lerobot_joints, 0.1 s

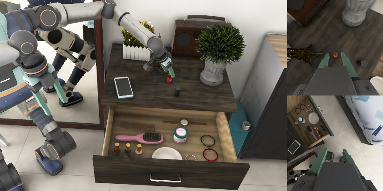R joints 108 9 -84 89 -78 89 -107, 419 48 928, 14 15 -98, 15 -98 -13, 52. L joints 25 83 -37 84 55 -77 90, 367 668 713, 2 50 -87, 100 -8 -2, 40. Torso joints 182. Camera 1044 -212 1572, -51 53 -68, 69 72 5
{"right_j1.pos": 108.2, "right_j2.pos": 9.4, "right_j3.pos": -84.3, "right_j4.pos": 88.7, "right_j5.pos": -78.5, "right_j6.pos": 89.1, "right_j7.pos": -107.0, "right_grip.pos": 65, "left_j1.pos": 25.4, "left_j2.pos": 83.4, "left_j3.pos": -37.4, "left_j4.pos": 83.6, "left_j5.pos": 54.8, "left_j6.pos": -76.7, "left_j7.pos": 89.6, "left_grip.pos": 50, "t1.pos": 181.6}

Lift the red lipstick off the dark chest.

{"right_j1.pos": 105.8, "right_j2.pos": 11.7, "right_j3.pos": -84.3, "right_j4.pos": 93.9, "right_j5.pos": -83.8, "right_j6.pos": 82.3, "right_j7.pos": -108.7, "right_grip.pos": 65, "left_j1.pos": 24.8, "left_j2.pos": 82.6, "left_j3.pos": -37.7, "left_j4.pos": 81.7, "left_j5.pos": 54.5, "left_j6.pos": -74.7, "left_j7.pos": 88.8, "left_grip.pos": 48, "t1.pos": 181.7}
